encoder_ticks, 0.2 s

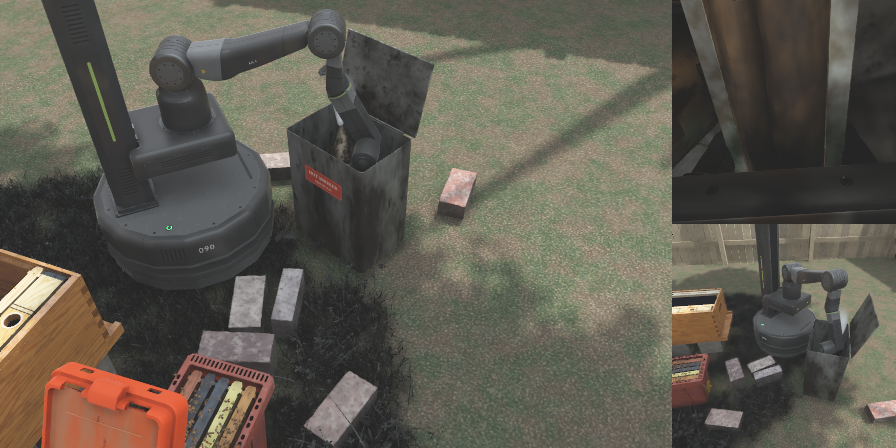R joints 26 85 68 12 46 143, 462 -228 176, -22 27 -94, 0 -96 -28, 69. Torso joints 71. Camera -117 -1586 1471, 27 67 -69, 92 -40 -2
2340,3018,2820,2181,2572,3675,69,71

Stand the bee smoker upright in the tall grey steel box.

2348,3023,2825,2191,2571,3657,59,71
